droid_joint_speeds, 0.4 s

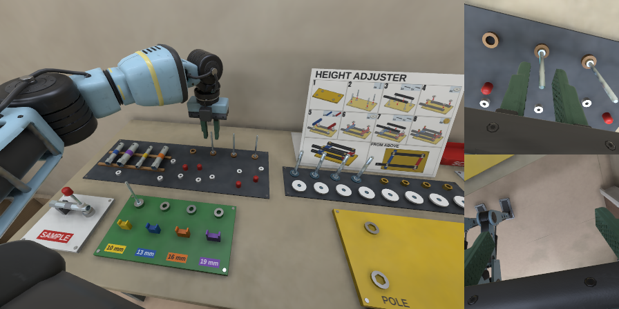R joints 58 125 -9 108 126 -98 10, 322 -500 1098, 0 0 -100, 0 -100 0, 110. L joints 127 30 -94 65 -85 91 -134, 648 240 889, 0 0 -100, 19 -98 0, 25. Torso joints 334. Base. Head 18 43. Camera 217 26 1240, 70 23 -68, 31 -95 0

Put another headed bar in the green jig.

[0.00, 0.00, 0.00, 0.00, 0.00, 0.00, 0.00, 0.00, 0.00, 0.00, 0.00, 0.00, 0.00, 0.00, 0.00, 1.00, 0.000, 0.000, 0.000, 0.000, 0.00, 0.00]
